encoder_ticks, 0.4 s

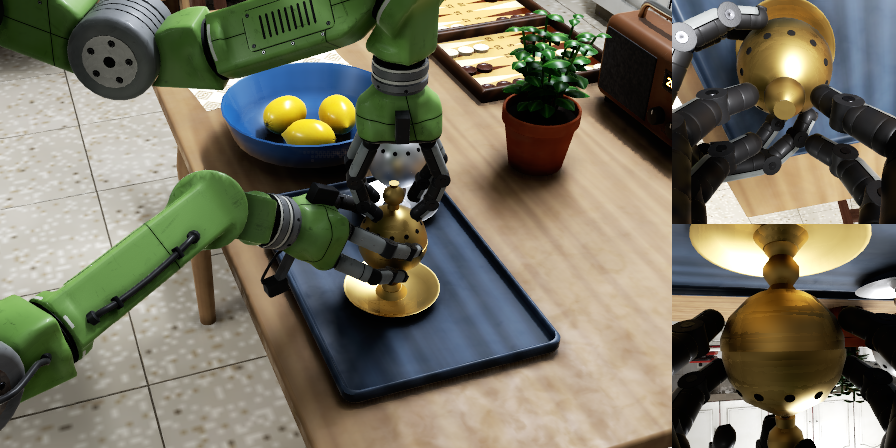R joints -42 -8 -7 110 138 49 112, 494 59 90, 82 28 -50, -33 94 0, 70, tips 19 -45 147, 18 42 147, -18 46 147, -18 -46 147. L joints -20 -4 62 52 123 144 -46, 504 45 158, 0 0 -100, 99 -16 0, 31, tips 19 24 147, 18 -24 147, -18 -23 147, -18 23 147. Torso joints 734. Camera 267 -811 754, 16 80 -58, 98 -20 -1
1574,1960,1973,3301,3613,2602,3320,70,19,-45,147,18,42,147,-18,46,147,-18,-46,147,1822,2008,2757,2639,3447,3685,1521,31,19,24,147,18,-24,147,-18,-23,147,-18,23,147,734

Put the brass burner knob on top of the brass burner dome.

1574,1961,1973,3300,3613,2601,3320,48,19,-35,146,18,28,145,-18,30,145,-18,-28,145,1835,2092,2619,2723,3390,3755,2060,31,19,24,147,18,-24,147,-18,-22,147,-18,23,147,734
